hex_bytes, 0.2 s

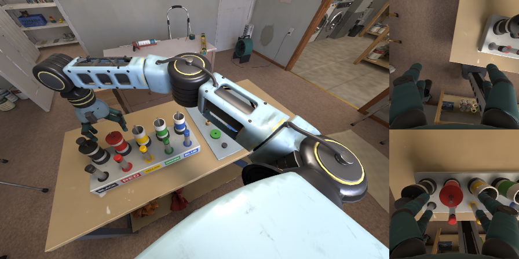R -314 381 295, 0 100 1, 90 -1 43, 86, tips 19 -52 131, 19 51 131, -19 51 131, -19 -52 131. L -518 266 32, 0 100 0, 81 0 58, 112, tips 19 66 131, 19 -66 131, -19 -66 131, -19 66 131. Base. Head -35 52. Camera 589, 0 79 62, 100 0 0

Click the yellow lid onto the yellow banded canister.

74EA037888008008003A5800800800800800800800800800800800800800800800800800800000800800800800800800800800800800800800800800800800800
